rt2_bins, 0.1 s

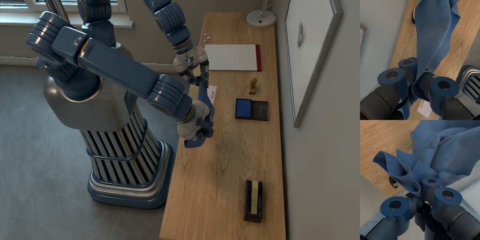R 558 -384 1143, 34 24 -91, 38 85 36, 0, tips 0 -4 115, 19 7 119, -18 -1 115. L 527 -199 1158, 41 -26 -87, -87 -38 -30, 0, tips 0 4 116, 17 -8 120, -17 -8 120. Camera 632 -872 1811, -17 60 -78, 98 17 -9

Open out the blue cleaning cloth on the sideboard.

0 126 134 123 134 131 122 255 128 128 128 128 128 128 128 128 128 127 131 137 130 141 126 255 128 128 128 128 128 128 128 128 128
